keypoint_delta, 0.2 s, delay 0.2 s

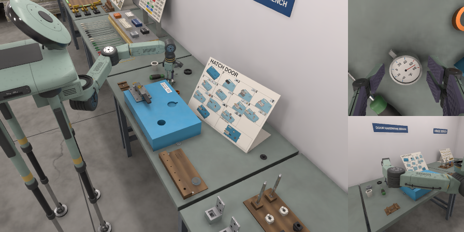R -26 1009 1489, 0 100 0, -31 0 -95, 68. Base. Camera 1042, 0 67 74, 100 0 0

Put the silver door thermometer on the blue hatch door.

R500499500492500474508500526 B500500500
